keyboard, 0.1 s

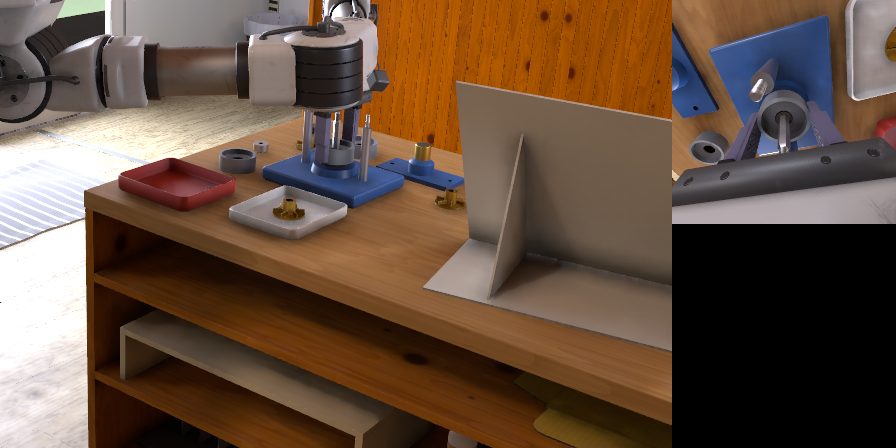R 38 551 1662, -1 100 0, -60 0 -80, 58. Base. Camera 608, 3 38 93, 100 -7 0

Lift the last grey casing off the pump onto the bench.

> r20 x12
